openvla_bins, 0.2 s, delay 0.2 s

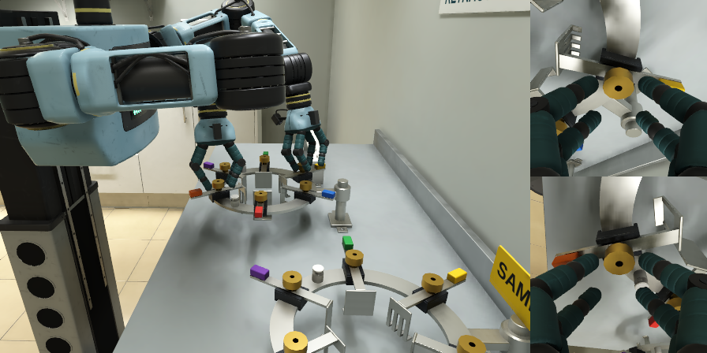R -99 10 790, 7 98 16, 96 -11 24, 34, tips 18 -25 131, 19 25 131, -19 24 131, -19 -25 131. L 103 -32 890, 18 96 22, 72 -28 64, 33, tips 19 24 131, 19 -25 131, -19 -25 131, -19 25 131. Base. Camera 452, 0 -92 -39

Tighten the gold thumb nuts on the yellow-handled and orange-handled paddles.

129 128 129 128 106 119 42 128 127 128 128 129 128 128 126 128 128 129 128 128 128 129 128 102 117 18 128 125 128 128 125 128 128 131 128 128 125 128 128 128 128
